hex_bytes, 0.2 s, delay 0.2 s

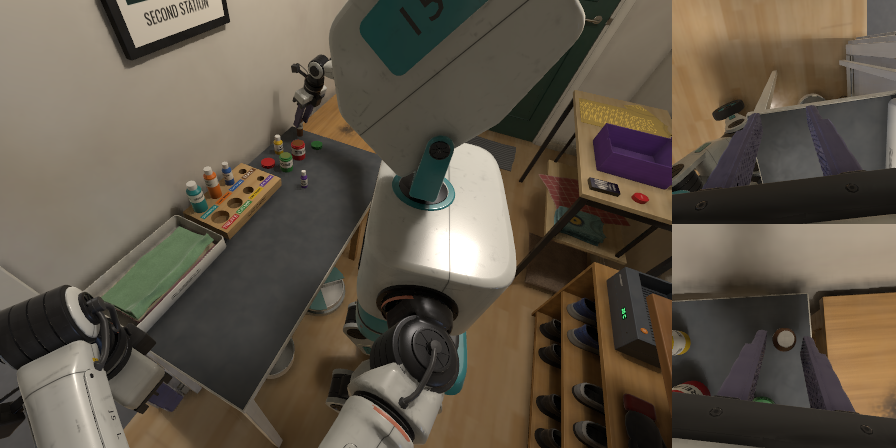R -112 661 1125, -29 93 23, 63 0 78, 40. L -257 549 116, 0 100 0, -89 -1 45, 52. Base. Camera 728, 4 75 66, 100 -5 0

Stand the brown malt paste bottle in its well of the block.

8007FB815800800800AF5800800800800800800983800800800
